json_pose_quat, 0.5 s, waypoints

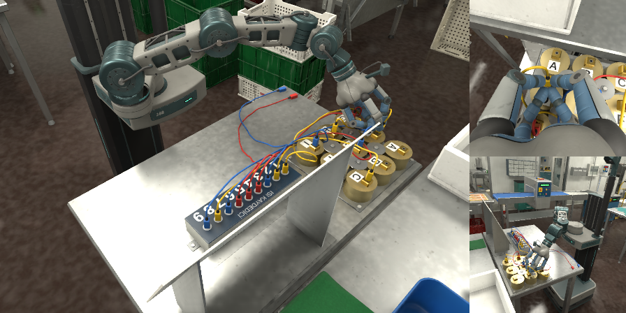R 694 354 88, 66 17 -73, -32 -82 -48, 9, tips 0 -18 156, 18 0 156, 0 10 153, -9 0 152. Base. Camera 1009 -427 717, -53 46 -71, 66 75 -1
{"arm": {"position": [0.694, 0.354, 0.088], "rotation": [0.183, -0.898, 0.242, -0.318], "gripper": 0.009, "thumb": [0.000, -0.018, 0.156], "index": [0.018, 0.000, 0.156], "middle": [0.000, 0.010, 0.153], "ring": [-0.009, 0.000, 0.152]}, "base": [0.000, 0.000, 0.000]}

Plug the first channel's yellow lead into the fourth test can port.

{"arm": {"position": [0.689, 0.351, 0.083], "rotation": [0.127, -0.934, 0.249, -0.224], "gripper": 0.000, "thumb": [0.000, -0.006, 0.150], "index": [-0.001, 0.000, 0.145], "middle": [0.000, -0.002, 0.146], "ring": [0.002, 0.000, 0.146]}}
